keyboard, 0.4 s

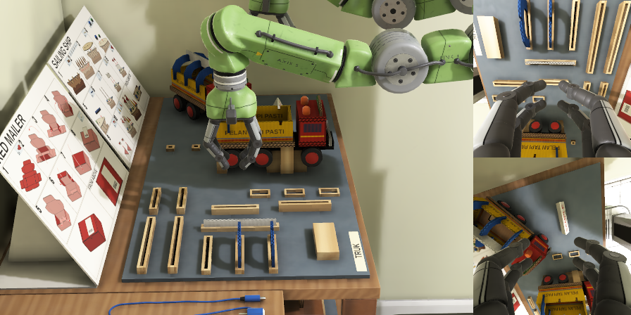R 53 634 1811, -9 100 0, 97 8 -22, 70, tips 19 -43 147, 18 43 147, -18 43 146, -18 -42 147. L -24 687 1336, 2 100 1, -100 2 2, 18, tips 19 17 146, 18 -17 146, -18 -17 147, -18 17 146. Base. Camera 833, -1 46 89, 100 3 0

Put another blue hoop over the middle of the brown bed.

L> d5 f30 s85
